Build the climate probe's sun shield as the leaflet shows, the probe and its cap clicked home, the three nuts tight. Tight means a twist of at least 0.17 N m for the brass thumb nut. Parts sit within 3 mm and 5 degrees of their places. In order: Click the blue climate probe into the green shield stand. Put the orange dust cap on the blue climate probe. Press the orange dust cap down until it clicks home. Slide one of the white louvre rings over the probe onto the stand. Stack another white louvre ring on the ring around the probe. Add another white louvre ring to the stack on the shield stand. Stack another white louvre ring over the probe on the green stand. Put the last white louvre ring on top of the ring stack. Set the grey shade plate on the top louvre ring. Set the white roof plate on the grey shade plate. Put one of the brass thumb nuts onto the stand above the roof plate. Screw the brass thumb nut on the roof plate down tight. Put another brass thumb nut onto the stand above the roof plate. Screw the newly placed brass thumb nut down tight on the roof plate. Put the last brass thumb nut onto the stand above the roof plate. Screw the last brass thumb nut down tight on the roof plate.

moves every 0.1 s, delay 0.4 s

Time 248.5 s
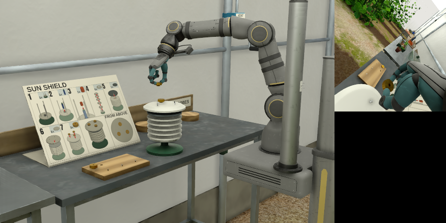C513 R492567637499600498437498422011t514522590i514555592m506537553e580520633

R500517502501482500500
R500512501500486500500
R501507501500491500500
R501504501
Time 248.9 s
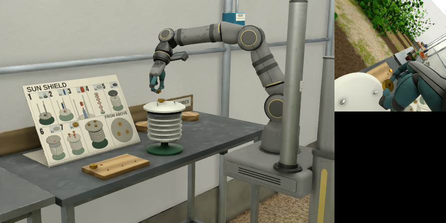C513 R491574639500600499458499409011t514522590i514555592m506537553e572525638

R501501501
hold
hold
hold
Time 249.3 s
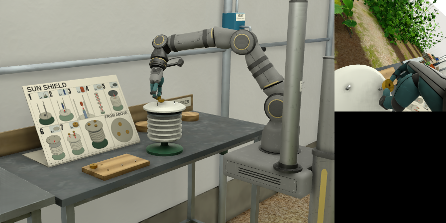C513 R491578640500600500473500404011t514522590i514555592m506537553e569527640

R500500500
hold
R500502500
R500503500
R500505500
R500505501
R500505501
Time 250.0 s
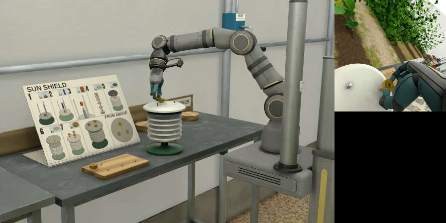C513 R491579640500600500473500404011t514522590i514555592m506537553e568527640

R501504501
R501504501
R501505501
R500505501
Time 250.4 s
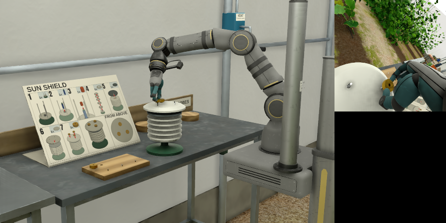C513 R491581640500600500473500404011t514522590i514555592m506537553e568527640

R500504500
R500502500
hold
hold
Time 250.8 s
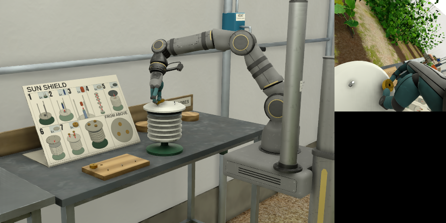C513 R491583640500600500473500404011t514522590i514555592m506537553e568527640

R500501501500523500500
R500501501500546500500
R501501502500563500500
R501501502500566500500
R502501502500564500500
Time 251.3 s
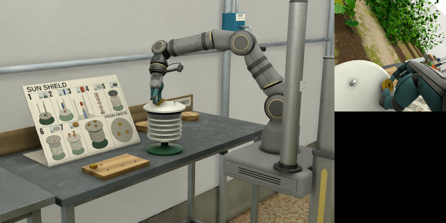C513 R491583640500600500467500405011t515522591i515554592m506537553e569526640

R502501502500561500500
R502501502500556500500
R502501501500551500500
R502501500500547500500
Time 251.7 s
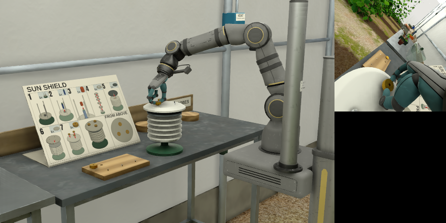C513 R491583640500600500414500449011t514522590i515555592m506537553e585518629

R502501500500547500500
R502501500500549500500
R502501500500553500500
R502501500501559500500
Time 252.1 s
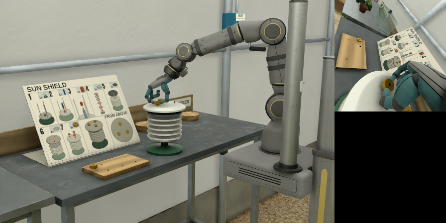C513 R492583640501600500402501522011t514523590i514555592m506537553e592516624

R502501500501564500500
R501500500501566500500
R501501500501567500500t501503499i501494498
R501501499501567500500t500501500i500499500
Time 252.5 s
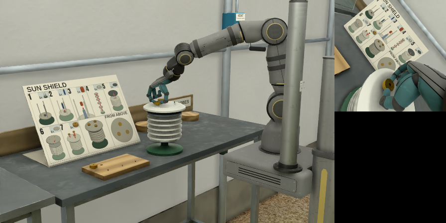C513 R492583640501600499429501570011t514523590i514555592m506537553e587517623

R501501499501553500500t500499500i500501500
R501501500501511499500i500502500
R501500502500469499500t500498500i500502500
R502499503500442500500t500497500i500502500
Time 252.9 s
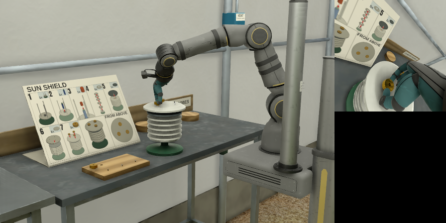C513 R492583640500600499503501600011t514523590i514555592m506537553e569524622

R501498502500435500500t499494501i499504500m500500502
R500499502500434500500t499496500m500500505
R499500501500435500500t500498500
R499500502499440501500m500500505
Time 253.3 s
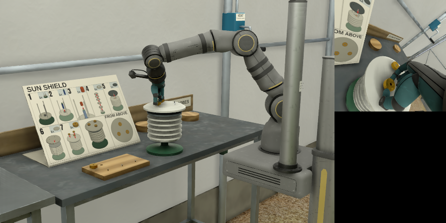C513 R492584640500600500508500600014t514521590i514558592m506537553e572522623

R499499502499445501500m500500504
R499499502499450501500m500499504
R498499502500452501500
R498499502500454501500
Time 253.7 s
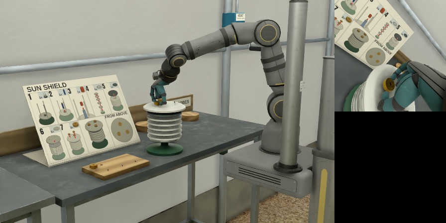C513 R492584640501600500426501567020t514517591i514561592m506537558e589516623

R498499502500451500500
R498499501500447500500
R498499500499441501500t501505500i501494500
R498499499499437501500
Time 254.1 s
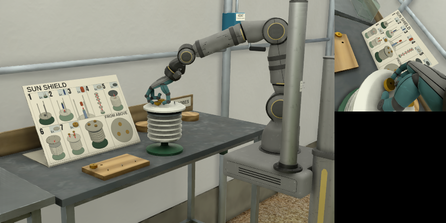C513 R492584640501600500402501519019t514517591i514562592m506536562e592516624

R498499499499434501500i501494500
R499500499499434500500t500503500i501494500
R500500500499455500500t499497500i500494500
R500501501500498500500t499499499i500499499
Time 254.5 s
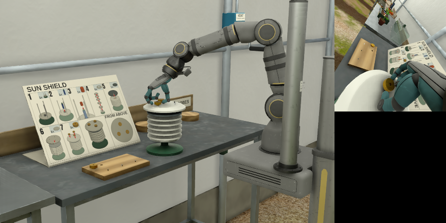C513 R491584640501600500416501445014t514520591i514557592m506536562e583519631

R501500501501539500500t499502498i500497497m500500499
R503499502501561500500t500506498i501495496m500500497
R503499502500565500500t500506498i501494497
R503499503500562500500t501506498i501492497m500500497
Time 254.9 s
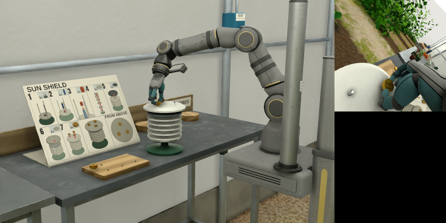C513 R490584640500600500458500409013t514519591i515554592m506536562e572525639

R503500502500559500500m500500497
R503500501500554501500i501492497
R502500500500549501500m500500497
R502500500500546500500
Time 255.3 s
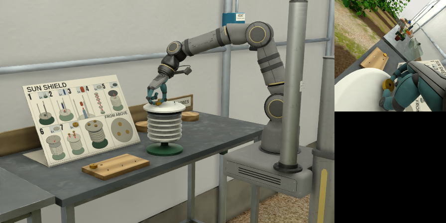C513 R491584640501600500410501456011t513522590i515554591m506536559e586517629

R502500500500547500500
R502500500501550500500m500500498
R502500500501555500500
R501499499501560500500
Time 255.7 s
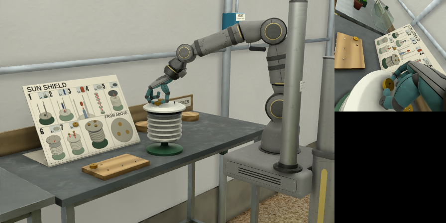C513 R492584641501600499404501528010t514523590i514555592m506536556e592516624

R501499499501564500500t500503499m500501499
R501499499501566500500
R501499499501567500500t500502499i501496498
R501500499501567500500t500500499i500501500m500499501
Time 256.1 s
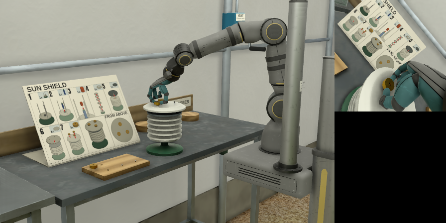C513 R492584640500600499442501582010t514523590i514555592m506536554e586517623

R500500499501538499500t500499500
R500500501501493499500t500498500i500502500
R501499502500454500500t500497500i500502500
R502499502500437500500t500496500i500503500
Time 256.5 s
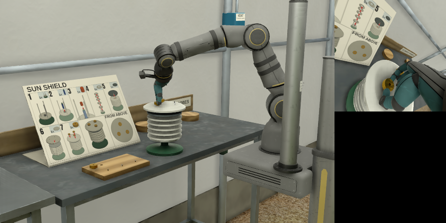C513 R492584640499600499511501599011t514523591i515555592m506537553e567525623

R501499502500433500500t499496500i499504500m500500503
R499499502500433500500m500500505
R499499502500437500500t500499500m500500505
R499499501499442501500i500501499m500501505
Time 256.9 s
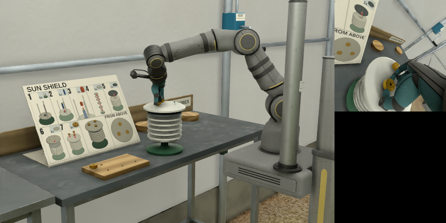C513 R492584640500600499501501600014t514520590i514558592m506536554e574521623

R499499501499447501500
R498499502500451501500
R498499503500453501500
R498499503500453500500
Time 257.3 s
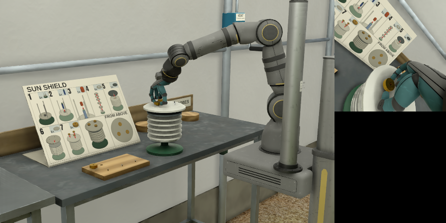C513 R492584640501600500422501562019t514517590i514561592m506536560e590516623

R498499501500449500500
R498499500500445501500t500502500i500499500
R498499499499440501500t500505500i500495500
R498499499499436501500
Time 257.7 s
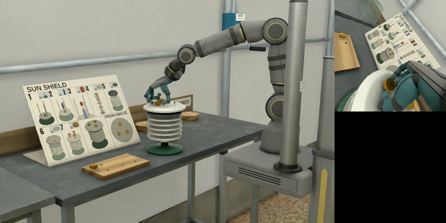C513 R492584640501600500400501507020t514517590i514562591m506537562e591516625

R499500499499434500500i500495500
R500500499499436500500t500499500i500495500
R500500500499471500500t500497500i501495500
R500500501500516500500t500499500i500499500
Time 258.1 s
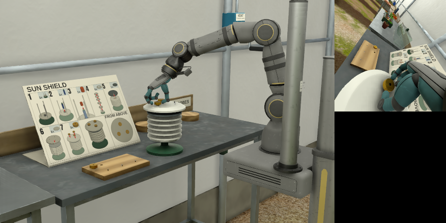C513 R491584640501600500415501447016t514520590i514559591m506537562e581519633

R502500502501552500500t500502499i500499499
R503499502501564500500t500506498i500496498m500500498
R502500503500564500500t501507498i501494497m500500497
R502500503500561500500
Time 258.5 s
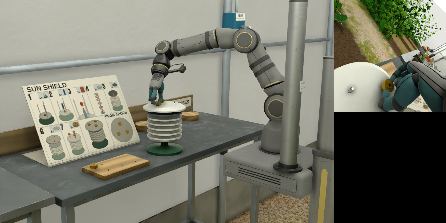C513 R490584640500600500453500412014t514519591i515554592m506537562e573524639

R502500502500556500500t501506498i501492497m500500497
R503499501500551501500i501493498
R502500501500547501500m500500497
R502500500500547500500t500505498
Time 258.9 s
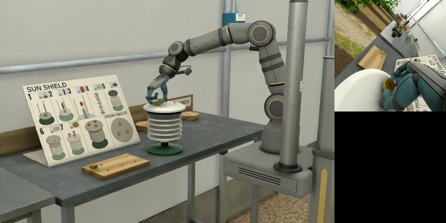C513 R491584640501600500407501463011t514522590i515554591m506537559e587517628

R502500500501548499500
R502500500501551499500m500500498
R502500500501556500500
R501500500501562500500
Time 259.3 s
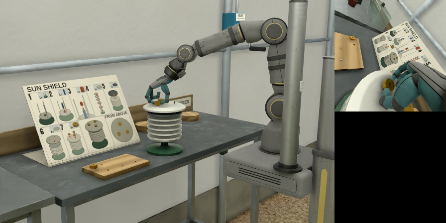C513 R492584640500600499404500527011t515523590i514555592m506537556e592516624

R501500500501566500500t500504499m500501498
R501500500501567499500t500503499i501494498m500501499
R501500499501567499500t500501499i500498499m500500501
R501500499501563499500t500500499i500501500m500499501
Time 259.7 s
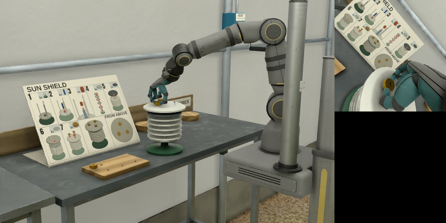C513 R492584640500600498449501586010t514523590i514555592m506537554e584517623

R501500499501543499500t500499500i500502500
R502500500500521499500t500498500i500502500
Rt500497500i500502500
Rt499494501i499505500m500500501
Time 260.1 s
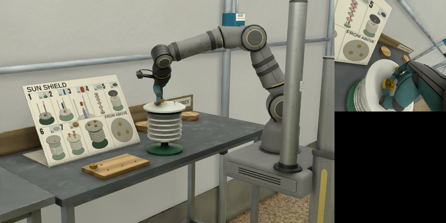C513 R492584640499600499520501598011t514523590i514556592m506537554e565526623

Rt499496500m500500505
R500499501500499500500t500498500i500502499
R500499502500483500500m499500505
R500499502500460500500m499500504
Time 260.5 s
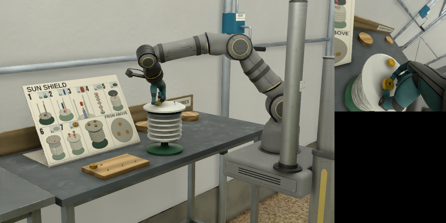C513 R493584639500600500547500588016t514519590i514559592m506537554e561530623

R501498503500442500500
R501498503500435500500m500500502
R500498502500434501500
R499499501500434501500
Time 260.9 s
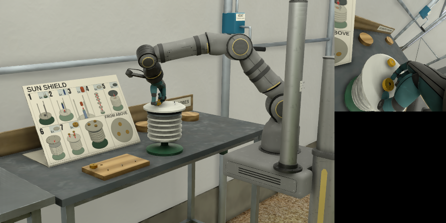C513 R492584640500600500536500593019t514517590i514561591m505537560e565526623

R500499501500438500500
R499499501499443500500
R499499502499447500500
R498499503499451501500
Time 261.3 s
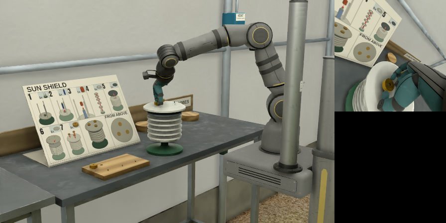C513 R492584640500600500458500591019t514517590i514561591m505537562e584518623

R498499503500453501500
R498499502500453501500
R498499501500449501500
R498499500499444501500t500502500i500498500
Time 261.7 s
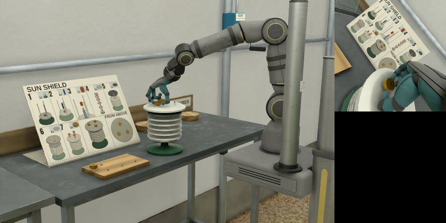C513 R492584640501600500406501533019t514517590i514561591m505537562e592516624

R498499499499439501500t500505500i500495500
R498499499499436501500
R499500499500434501500i500496500
R499500499500438500500t500501500i500495500
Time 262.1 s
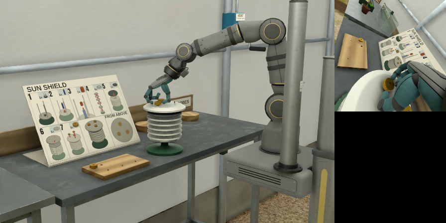C513 R492584641501600500402501481019t514517590i514561591m505537562e588517628

R500500500500475500500t500497500
R500500501500520500500t500499500i500499500
R503500502500554500500t500503499i500498499m500500499
R503499502500565500500t500507498i501496498m500500497
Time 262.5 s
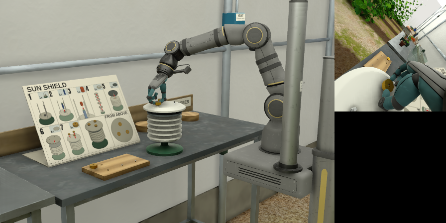C513 R491583640500600500454500411013t514521591i514556591m505537562e573524639

R502500502500564500500i501495497
R502499502500561500500t501507498i501493497m500500497
R502499502500556500500m500500497
R502499501500551500500
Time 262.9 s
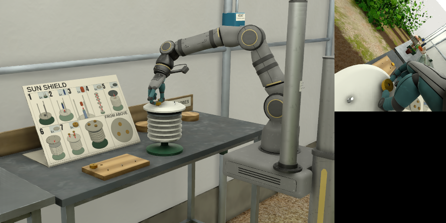C513 R491584640500600500428500431012t514521591i515555591m505537562e581519633

R502499501500547500500m500500497
R502500500501546500500
R502500500501548500500
R502499500501551500500m500500498
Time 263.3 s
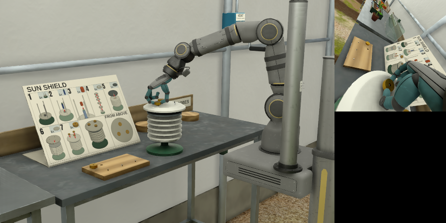C513 R491584640501600499400501500011t514523590i515555591m505537558e591516625

R502499500501557500500
R501499500501562500500
R501499500501566500500m500501499
R501499500501567500500t500503499i501494498
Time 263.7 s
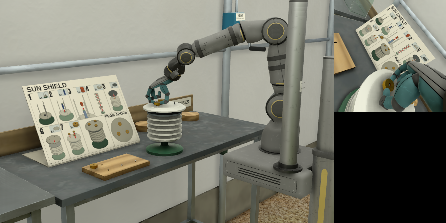C513 R492584640501600499417501556010t514523590i514555591m505537555e590516623

R501499499501567499500t500501500i500498500m501500500e444528494
R501500499501556499500t500499500i500501500m500499501
R501500500501516499500i500502500
R501500502500472499500t500498499i500502499
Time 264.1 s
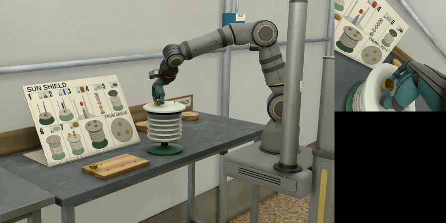C513 R492584640499600499480501598011t514523590i514555592m505537554e574521624

R502499502500443500500t500497500i500502500
R501499502500434500500t499495500i499504500m500500502
R500499502500433500500m500500504
R500499502500435500500t500498500m500500505
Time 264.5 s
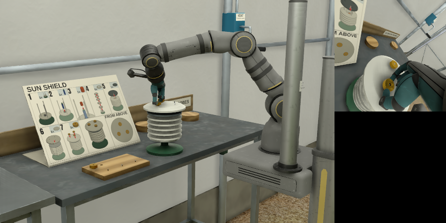C513 R492584640500600499521501598013t514521590i514557592m505537554e567525622

R500499502500440500500m500500505
R499499501500444501500m500500504
R498499502500449501500
R498499502499452501500
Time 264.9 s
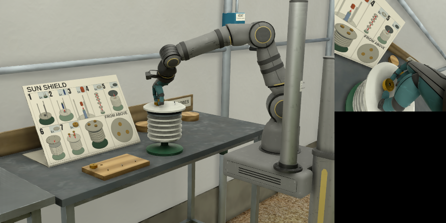C513 R492584640501600499442501581019t513517590i514561592m505536558e585517623

R498499502500454500500
R498499502500451500500m500500501
R498499500500447501500
R498499500499442501500t500505500i500495500
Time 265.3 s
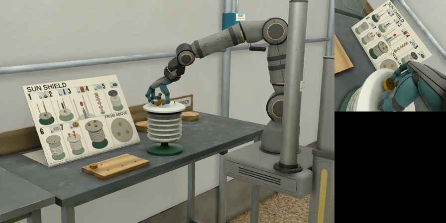C513 R492584640501600500404501528019t514517590i514561592m505536562e592516624

R498499499499438501500i501495500
R498500499499435500500i501495500
R499500499499433500500t501503500i501495500
R500500500499450500500t500497500i501495500
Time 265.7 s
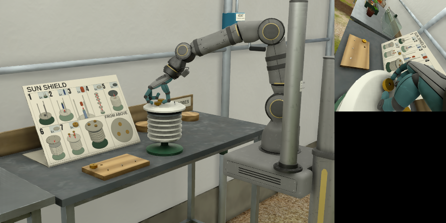C513 R491584640501600501406501465018t514518591i514560592m505536563e586517628

R500500501500493500500t500498500i500499500
R501500501500536500500t499501499i500497498m500500499
R503499502500560500500t500505498i501495497m500500497
R503499502500565500500t500507498i501494497
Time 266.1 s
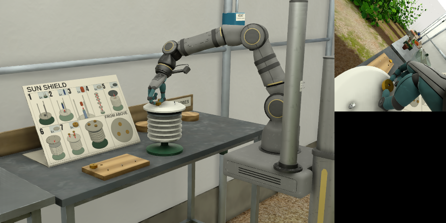C513 R491583640500600500452500412012t515521591i515555592m505536563e572525639

R502500503500563500500m500500497
R503500502501559500500t501506498i501492497m500500497
R503500501501554500500
R502500501500549500500i501492497m500500497
